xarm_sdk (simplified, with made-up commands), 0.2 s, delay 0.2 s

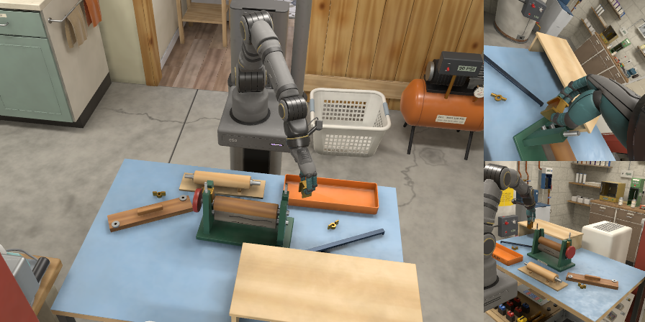R 522 224 1065, -2 0 -100, 91 41 -1, 24, tips 12 20 104, 21 56 106, 6 57 105. Base. Camera 1471 199 2024, -72 -12 -68, -16 99 0
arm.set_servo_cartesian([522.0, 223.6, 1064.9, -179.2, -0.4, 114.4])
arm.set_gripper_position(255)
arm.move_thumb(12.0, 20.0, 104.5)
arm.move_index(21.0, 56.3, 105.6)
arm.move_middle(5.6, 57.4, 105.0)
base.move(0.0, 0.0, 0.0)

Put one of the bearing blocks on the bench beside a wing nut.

arm.set_servo_cartesian([511.3, 247.9, 945.6, -180.1, -0.1, 88.5])
arm.set_gripper_position(99)
arm.move_thumb(15.0, 34.0, 100.5)
arm.move_index(19.4, 47.1, 103.0)
arm.move_middle(5.2, 51.8, 103.1)
base.move(-0.1, 0.0, 0.0)
